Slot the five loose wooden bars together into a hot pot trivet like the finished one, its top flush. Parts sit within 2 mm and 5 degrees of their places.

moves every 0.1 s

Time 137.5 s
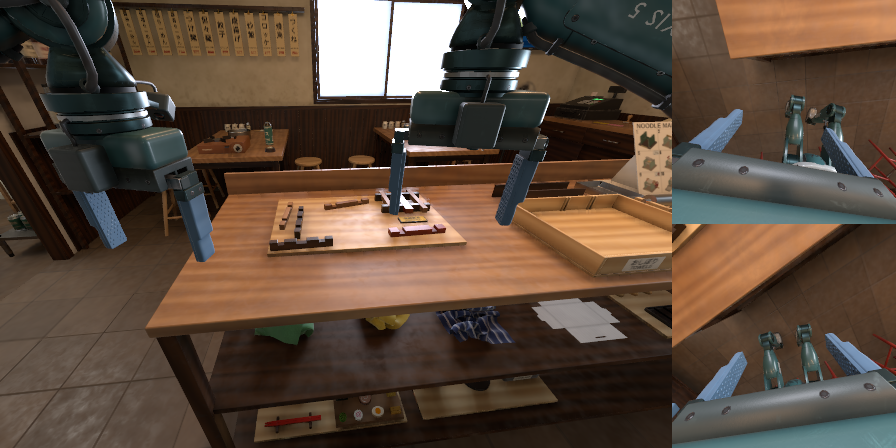C529 R531534319500600501597500478110e589513283 L448543314500600500598500478110e388495270 E512529

hold
B501500503
B505500511
B510500521
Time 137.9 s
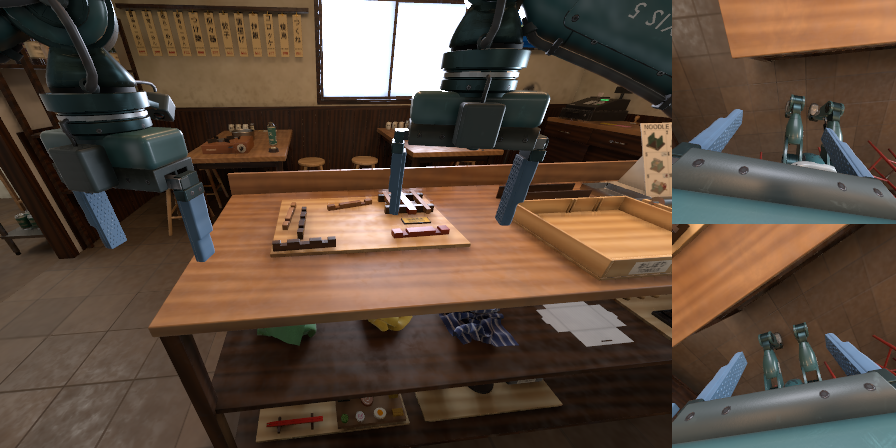C529 R531534319500600501597500478110e589513282 L448542314500600500598500478110e388495270 E512529

B515501533
B520501543
B524501552
B528502560
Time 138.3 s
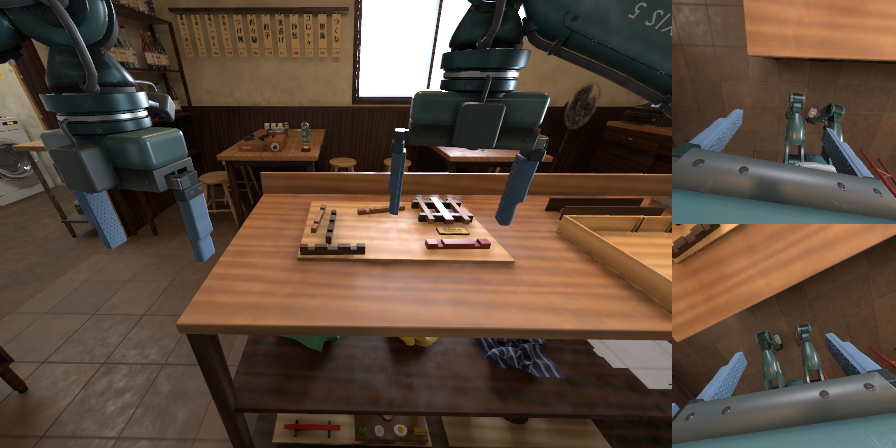C529 R531534319500600501597500478110e589513280 L448542314500600500598500478110e388495271 E512529

B531503568
B533503574
B535503577
B536503580
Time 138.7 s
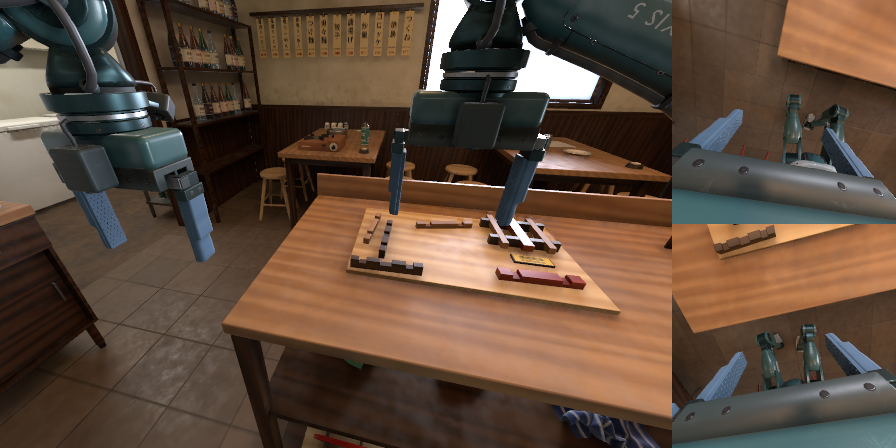C529 R531534319500600501597500478110e590513279 L448542314501600500598500478110e388495271 E512529

B537503582
B536503581
B536503579
B534503576
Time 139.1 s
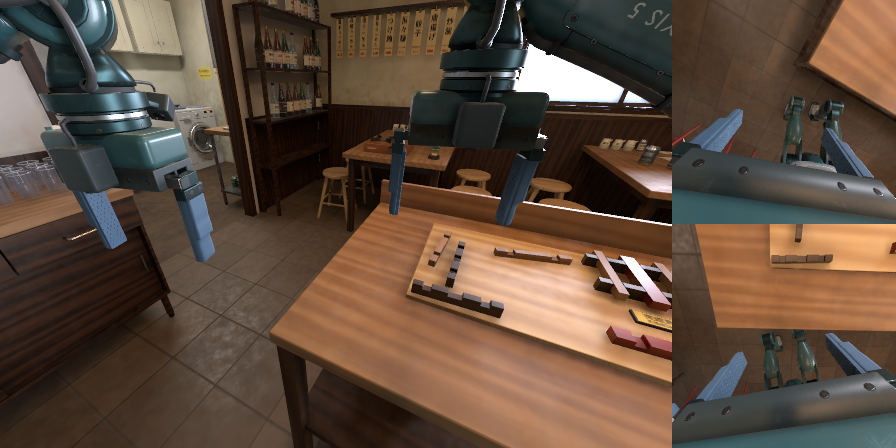C529 R531534319500600500597500478110e590513279 L448543314501600500598500478110e388495271 E512529

B532503571
B529502564
B526501557
B522501549
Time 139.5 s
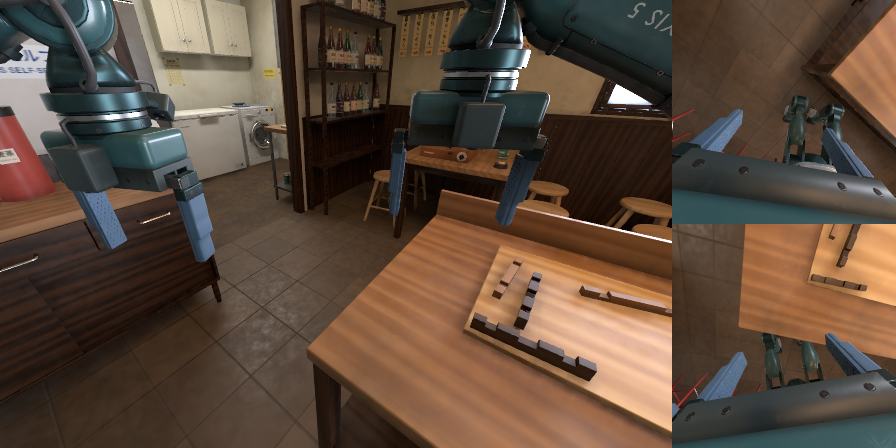C529 R531534319500600500597500478110e589513280 L448543314501600500598500478110e388495270 E512529

B518501539
B513501528
B508500517
hold
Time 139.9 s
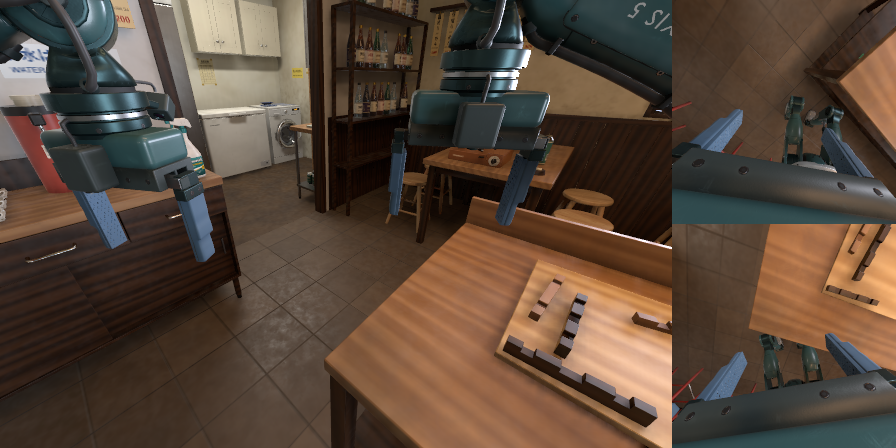C529 R531534319500600500597500478110e589513283 L448543314501600500598499478110e388495270 E512529

hold
hold
hold
hold
E497500
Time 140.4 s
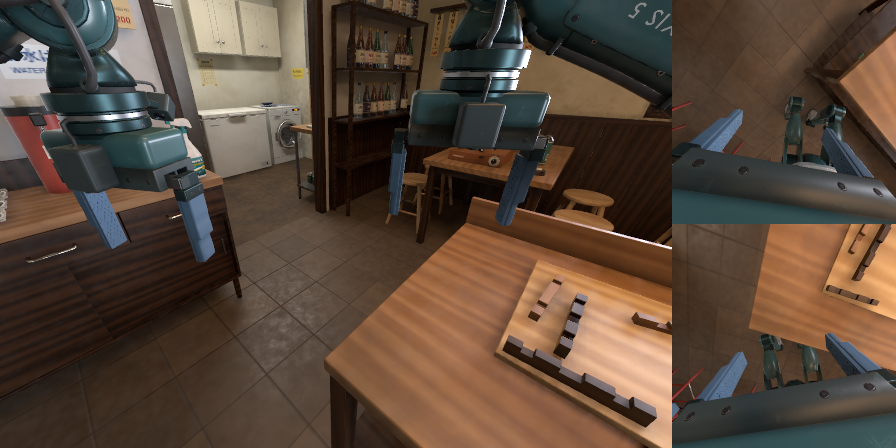C529 R531534319500600501597500478110e589513283 L448543314500600500598500478110e388495270 E512529

E478502
E449504
E421506
E409507
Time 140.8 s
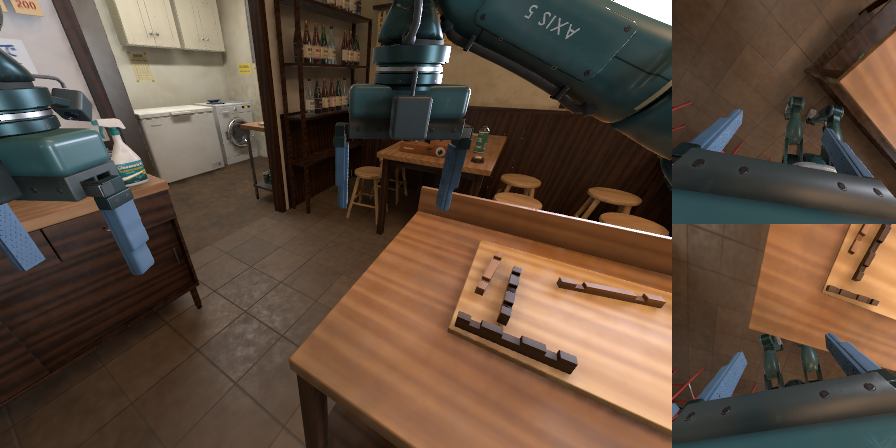C530 R511534324500600501600500499110e575512301 L430542302500600500600500499110e381494245 E500530

E421506
E450504
hold
hold
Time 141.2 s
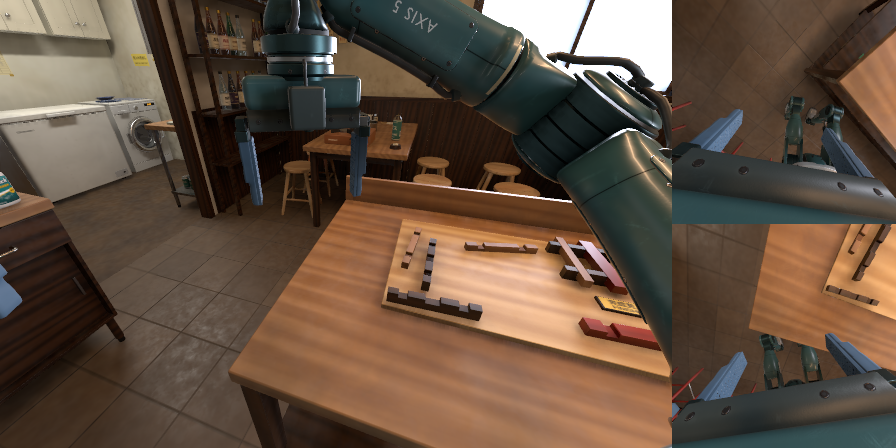C531 R489533325500600501598500521110e557512317 L416542285500600500598500521110e380494219 E487531

hold
hold
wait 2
R514513514500505500460e518499498 L509500510500498492460
R527527528500510500460e534497495 L517500519499496485460
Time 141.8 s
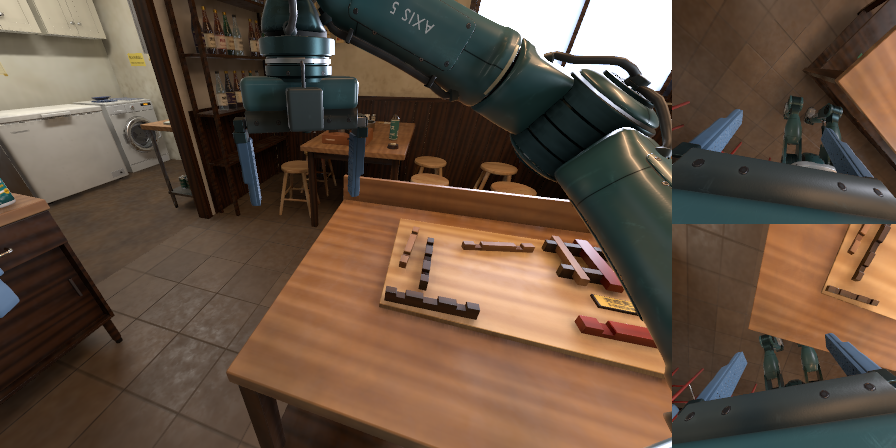C531 R491535327500600501598500519109e559512317 L417542286504600501597496523107e381494220 E487531

R535534536500512500460e539495492 L522500524499495481460
R534532535500512500460e534496491 L522500524500495481460
R534532533500512500460e529505495 L521500523500495481460
R534532534500512500461e525514499 L521499524500495481462
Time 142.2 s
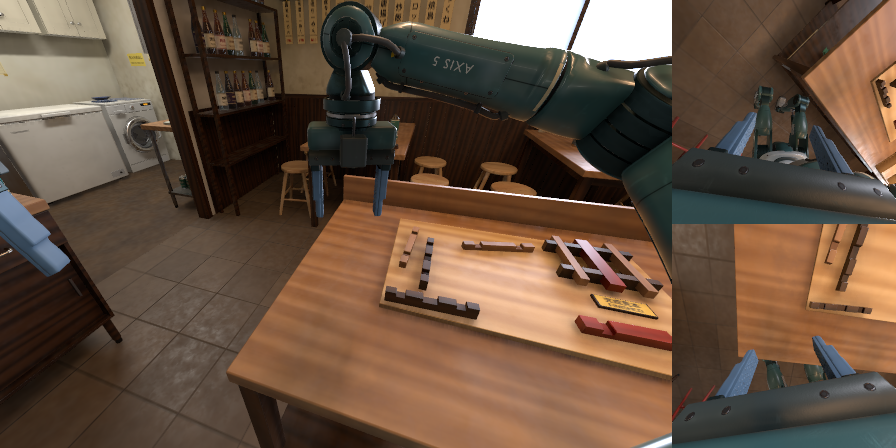C531 R505549341500600501600500501072e574511314 L426542296531595500591470530071e380496227 E487531

R534533535500512500500e521518501 L521499524499495481500
R533533534500512500500 L520499524499495481500
R533533534500512500500 L520498524500495481500
R534532535500512500500 L520498524500495480500
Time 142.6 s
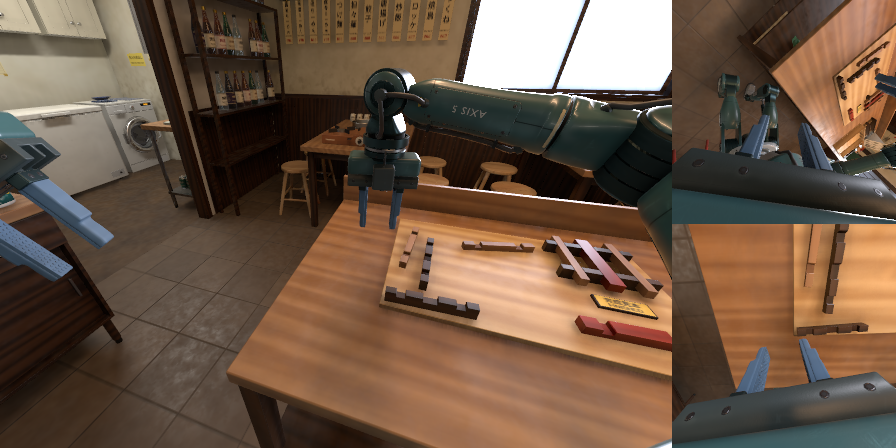C531 R519563356500600500599500484042e582519314 L435541306556583502577448537042e378499235 E487531

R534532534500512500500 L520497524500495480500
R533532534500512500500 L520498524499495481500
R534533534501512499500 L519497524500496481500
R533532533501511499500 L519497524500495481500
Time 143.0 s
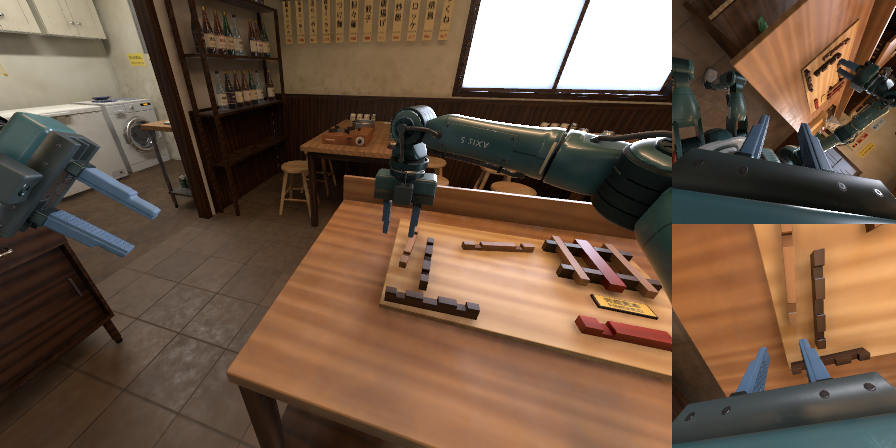C531 R534576370500600500594500467042e585527315 L443540316576564506557429542042e377504242 E487531

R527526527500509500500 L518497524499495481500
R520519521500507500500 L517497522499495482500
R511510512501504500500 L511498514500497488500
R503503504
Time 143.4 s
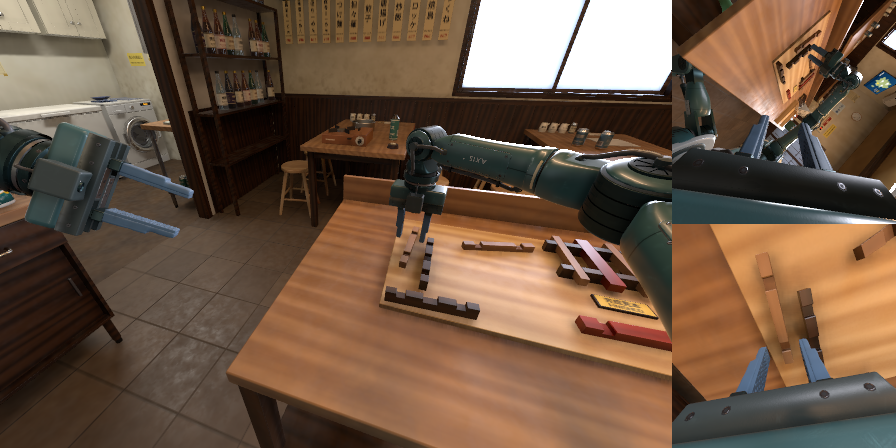C531 R543585379500600499590500457042e584532316 L450540324589545510536419546042e376510249 E487531

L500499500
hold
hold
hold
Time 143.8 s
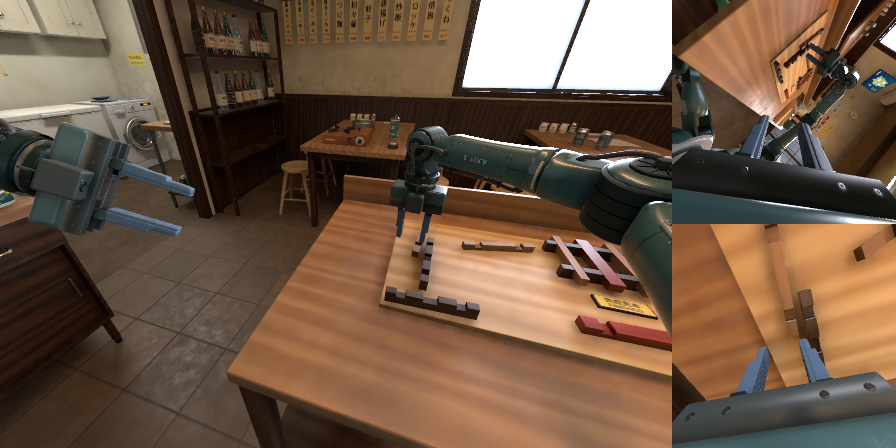C531 R543585379500600500590500457042e584532316 L450539325589544511535418545042e376510249 E487531

R512496487500498500500
R524493475500496500500e533493482
R524492475500496500500
R515495483
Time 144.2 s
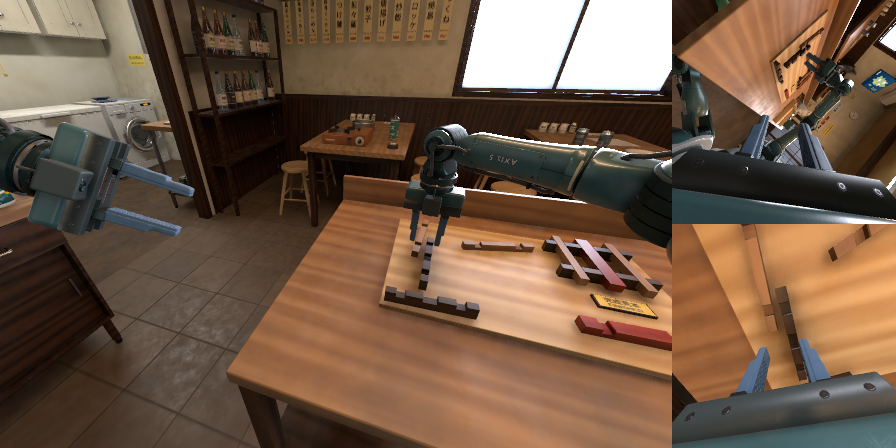C531 R550583372500600501592500461042e594530310 L450539325589544511535418545042e376510249 E487531

R507498492499499500500
hold
hold
hold
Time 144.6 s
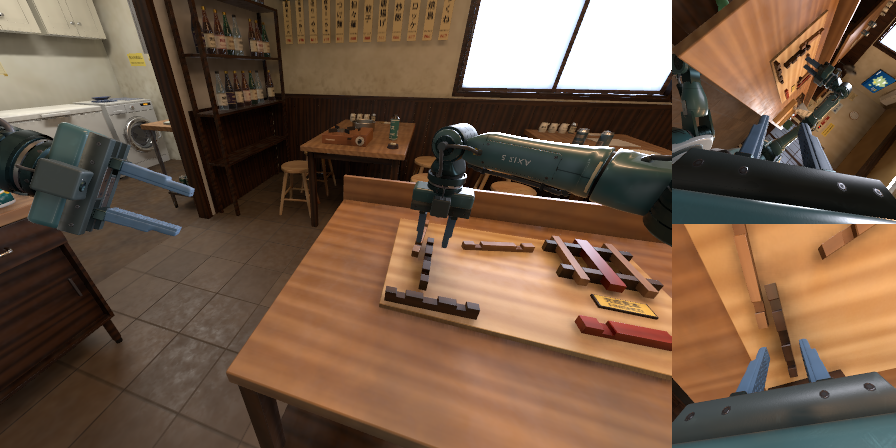C531 R552582370500600500592500461042e596530309 L450539325589544511535418545042e376510249 E487531

R500518500
R500534499
R501535499
R501524500500500500460
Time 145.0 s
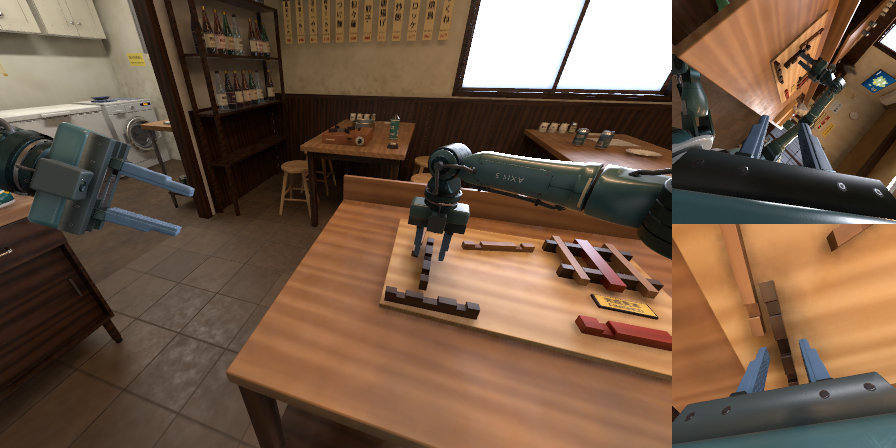C531 R552592370500600500592500461042e597534309 L450539325589544511535418545042e376510249 E487531

R500513500500499500460
R500507500500499500462
R500502500500500500500
hold
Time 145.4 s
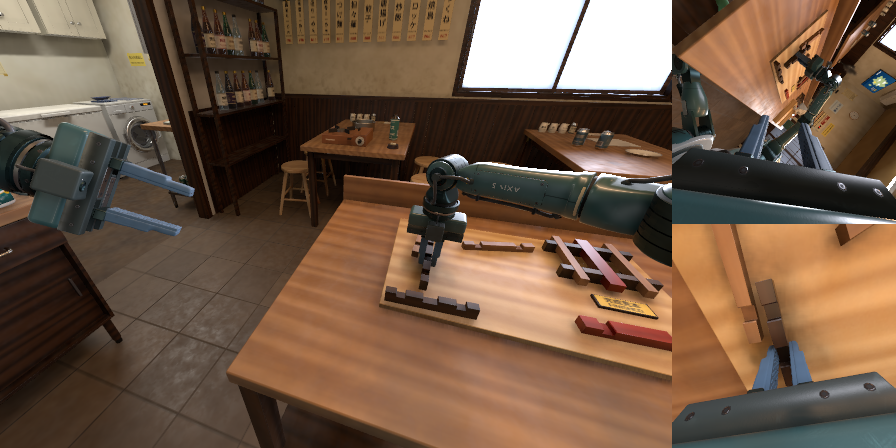C531 R552596370500600500593500462016e597535309 L450539325589544511535418545042e376510249 E487531

R500500500
hold
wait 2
R500480500500504500500
R500463499500509500500
